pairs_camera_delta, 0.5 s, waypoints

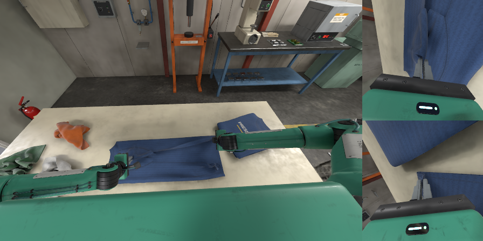R 220 117 770, -2 8 100, 3 100 -8, 5. L -283 214 667, -2 0 100, 3 100 0, 4. Base. Head -3 52. Camera 1525, 0 -62 -79

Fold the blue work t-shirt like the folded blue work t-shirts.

R: position x=+1 y=+20 z=+1 rotation rx=-3.7 ry=+0.3 rz=-0.3 | L: position x=+1 y=+33 z=+11 rotation rx=+3.7 ry=-0.3 rz=-0.5 grip=+1 | base forward=+0 left=+0 turn_left=+0.0 | head pan=-0.1 tilt=+0.0
